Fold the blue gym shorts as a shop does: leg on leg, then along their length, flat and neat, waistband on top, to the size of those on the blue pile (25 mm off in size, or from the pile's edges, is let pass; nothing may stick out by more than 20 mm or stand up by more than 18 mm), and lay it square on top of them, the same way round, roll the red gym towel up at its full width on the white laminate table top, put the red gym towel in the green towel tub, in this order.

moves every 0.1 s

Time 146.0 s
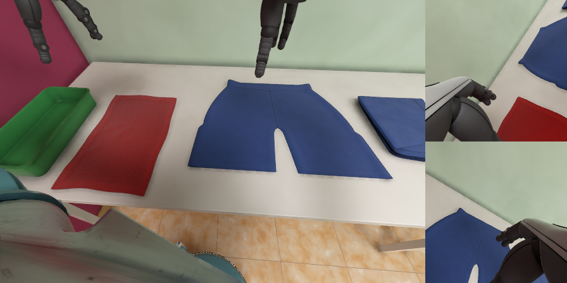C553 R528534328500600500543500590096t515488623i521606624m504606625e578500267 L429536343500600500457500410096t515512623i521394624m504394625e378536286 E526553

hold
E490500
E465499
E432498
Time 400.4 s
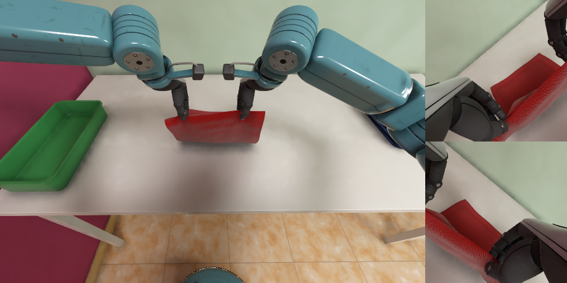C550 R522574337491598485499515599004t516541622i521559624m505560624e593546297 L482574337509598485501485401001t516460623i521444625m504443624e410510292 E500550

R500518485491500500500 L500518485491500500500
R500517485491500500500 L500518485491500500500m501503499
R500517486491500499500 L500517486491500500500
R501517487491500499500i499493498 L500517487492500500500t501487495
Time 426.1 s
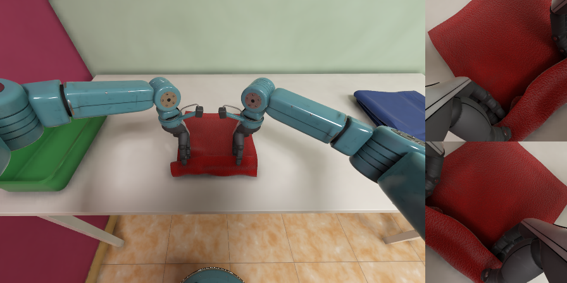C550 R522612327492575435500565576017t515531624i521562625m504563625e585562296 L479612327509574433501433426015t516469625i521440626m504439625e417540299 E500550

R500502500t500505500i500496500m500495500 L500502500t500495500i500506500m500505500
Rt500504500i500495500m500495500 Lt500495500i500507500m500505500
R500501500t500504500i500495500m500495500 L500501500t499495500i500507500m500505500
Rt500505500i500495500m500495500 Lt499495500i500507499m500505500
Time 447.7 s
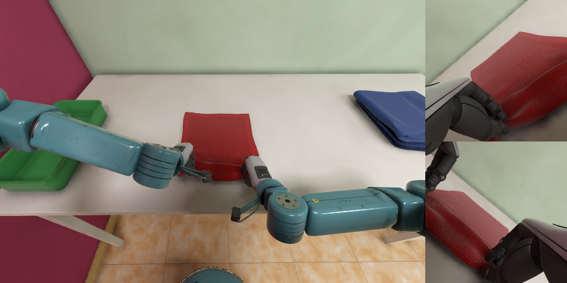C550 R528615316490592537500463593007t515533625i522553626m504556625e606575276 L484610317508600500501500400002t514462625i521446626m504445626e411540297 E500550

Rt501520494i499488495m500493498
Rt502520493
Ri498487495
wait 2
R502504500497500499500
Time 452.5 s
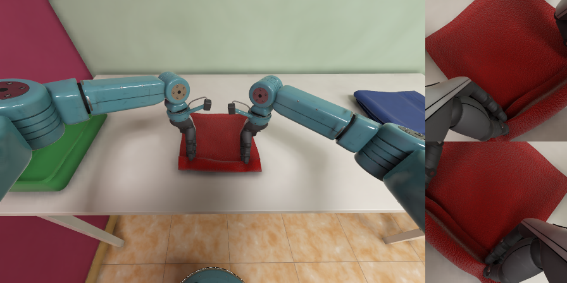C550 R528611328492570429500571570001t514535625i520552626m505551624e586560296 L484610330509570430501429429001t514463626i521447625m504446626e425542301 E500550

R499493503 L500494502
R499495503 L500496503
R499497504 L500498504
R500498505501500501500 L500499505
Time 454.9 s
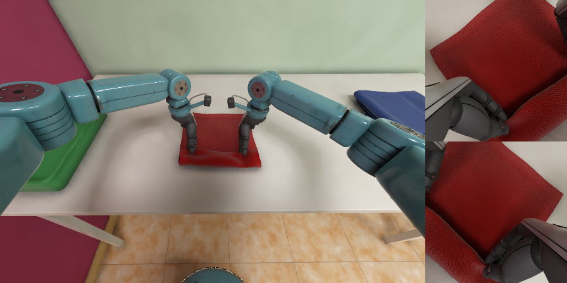C550 R528612336491574433499567574001t514536625i520552626m505551624e583559297 L484612338509574433501433426001t514462626i521447625m504446626e429544302 E500550

hold
R500499500504500500500t503518494i500489496m500498499 L500499500504500500500t502483494i499508497m501505497e495494500
R500497500507500500500t502512497i500495498m500500499 L500498500507500500500t501489496i499504498m500503498e490491499
R500496499509500500500t501501499i500509501m500508501 L500497500509500500500t501501499i500495500m500495500
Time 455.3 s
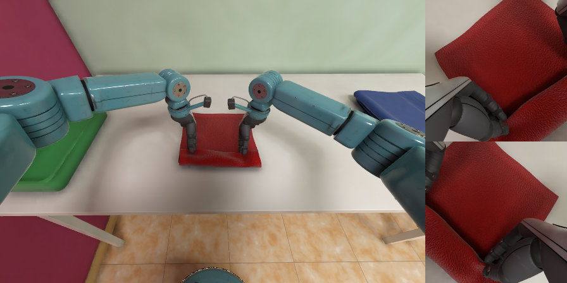C550 R528611337491578438499562578002t514536625i522553626m504553624e585559297 L484611338509578438501438422002t514463625i521446625m504445625e427541302 E500550

R500497500509500500500t501502499i499504499m500504501 L501497499509500500500t501499499i500498500m500499500
R500497499508500500500t501495500i500509499m500509501 L500496499508500500500t501505499i500493500m500493500
R500496499508500500500t500497500i500503499m500502500 L500496499508500500500t500503499i500497500m500498500
R500496499508500500500t500493500i500506500m500506500 L500496500508500500500t500508500i500493500m500493500
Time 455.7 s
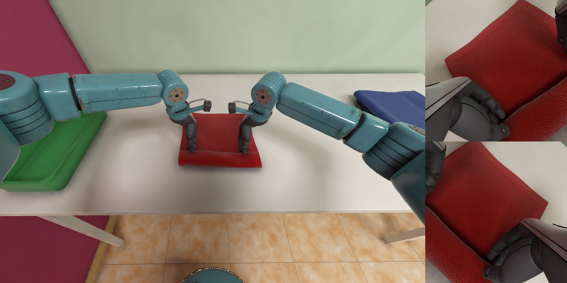C550 R528610337492585448499552586012t515534624i521560625m504560625e589559295 L484610338509585449501448414011t515466624i521440625m504440625e422539301 E500550

R500496499509500500500t500498500i500501500m500502500 L500496499509500499500t500503500i500498500m500498500
R499495498512500500500t500493500i500506500m500507500e513496495 L500495497512500500500t500507500i500494500m500493500
R500494496514500500500t500498500i500502500m500502500 L500494496514500500500t500502500i500498500m500498500
R500492494516500500500t500493500i500507500m500506500 L500493494516500500500t500507500i500493500m500493500
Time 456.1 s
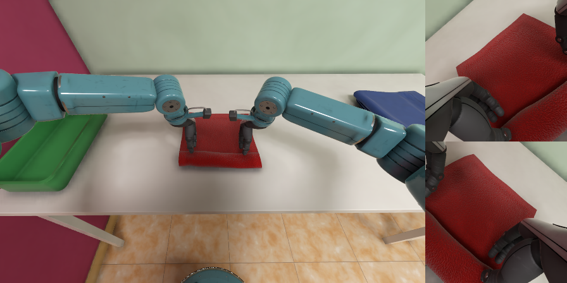C550 R528608336492593465499535594021t515529624i521565625m504565625e595558293 L484608338509593465501465406022t515472624i521435625m504435625e417536300 E500550

R500493493516500500500t500498500i500502500m500502500 L500494493516500500500t500502500i500497500m500498500
R500494492516500500500t500493500i500507500m500507500 L500494492516500500500t500507500i500493500m500493500
R500495491516500500500t500498500i500502500m500502500 L500495491516500500500t500502500i500498500m500498500e492494497
R500497490516500500500t500494500i500506500m500506500 L500497490516500500500t500506500i500494500m500494500
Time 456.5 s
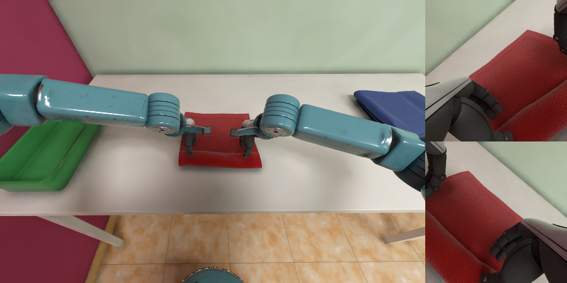C550 R528606334492599489499511599032t515523624i521571625m504571625e601559289 L484606335509599489500488401033t515477624i521429625m504429626e413533298 E500550

R500499490515500500500 L500498490515500500500i500496500
R500500488515500500500 L500500488515500500500
R500501486515500500500 L500501487516500500500
R500502485515500500500 L500502486516500500500
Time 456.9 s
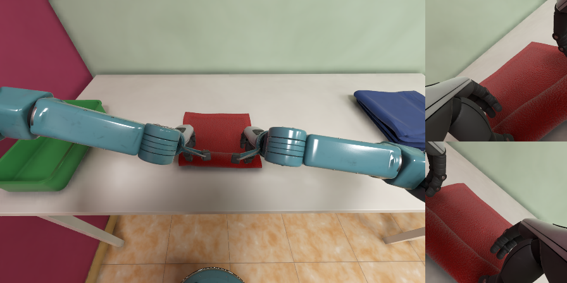C550 R528605329491599511499489599040t515520624i521574625m504575625e604563285 L484606331509599512501512401040t515480624i521425625m504425626e411535297 E500550

R500503486515500500500 L500502486515500500500e505511501
R500503488515500500500 L500503487515500500500e507511502
R500503490515500500500 L501503490514500500500
R500505494510500500500 L500505494510500500500
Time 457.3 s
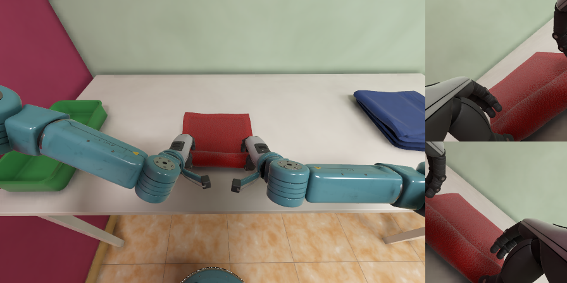C550 R528607325491595530499470595040t515520624i521575625m504575625e606569281 L484607327509595530501530405040t515481624i521425625m504425626e413541298 E500550

R500506497504500500500e500503498 L500506497
R500508498502500500500 L500509498
R500511499m500499500 L500511499501500500500i500501500m500501500
R500514499501500500500 L500513499502500500500
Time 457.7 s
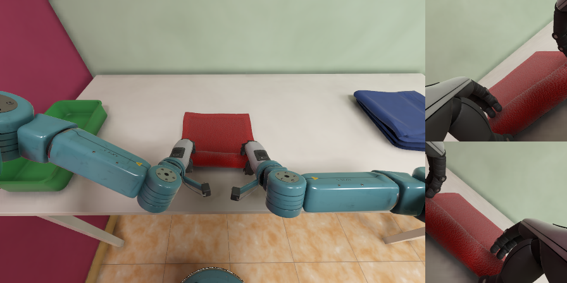C550 R528611324491593535499465594040t515519624i521575625m504574625e606571279 L484611326509593535501535406040t515481624i521426625m504426626e414545298 E500550

R500514500 L500514499
R500509500 L500509500
R500503500
hold
L500500500
Rt500502500i500498500m500499500 Lt500498500i500501500m500501500
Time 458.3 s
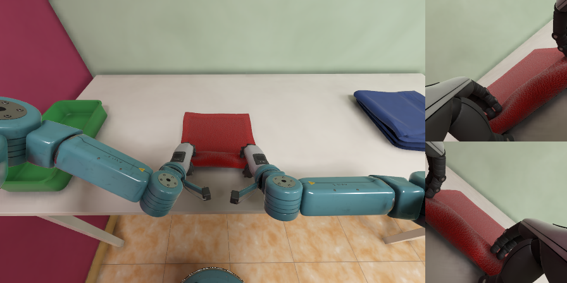C550 R528614324491593535499464593040t515519624i521574625m504574625e606572278 L484614326509593536501536407040t515481624i521426625m504426625e415548297 E500550

R500501500499500500500t501504500i500497500m500498500 L500501500499500501500t501496500i500503500m500502500
R500502501497500500500t501509499i500495499m500497499 L500502501497500501500t500498500i500502500m500503500e502496501
R500502502496500500500t501513497i500492498m500495498 L500502501496500500500t500498500m500501500e501495501
R501502502497500500500t500502500i500497500m500496500 L500502501497499500500t500493499i500504499m500503499
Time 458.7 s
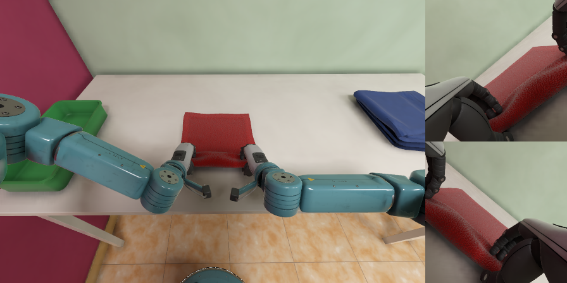C550 R528614325491594532499468595025t516530623i521568624m504571624e606572279 L484614326509594532501532405034t515478624i521429625m504429625e415546298 E500550

R500502501500500500500t500501500m500499500 L500502501500499500500t500497500i500503500m500503500
R500502500503500500500t500505499i500496500m500498500 L500502501503500500500t500498500m500502500
R500502500504500500500t501513497i500492498m500496499 L500502500504500500500t501494499i500505500m500503500
R501502501505500500500i500492498m500495499 L500502500505500500500t501492498i500506499m500504499
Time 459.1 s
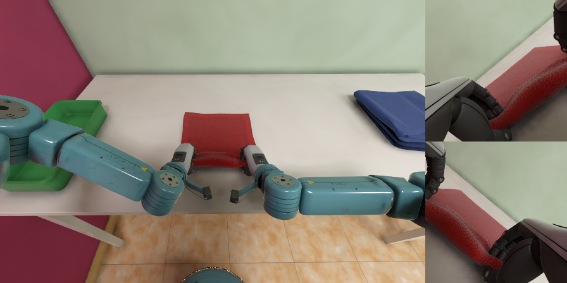C550 R528614325491593536499464593016t516535622i521565624m505568624e606573278 L485615326508593536501536407024t516471623i521434625m504432625e416547298 E500550

R500502502505500500500t501508498i499493498m500495499 L500502501505500500500t501488497i500508498m500505499
R500502501505500500500t500506499i499494499 L499501502505500500500t500489497i500508498m500505499
R500502501505500500500t500506498m500497500 L500501502505500500500m500504499
R501502502505500500500i500494499m500497500 L500502502505500500500t500492498i499507498m500504499
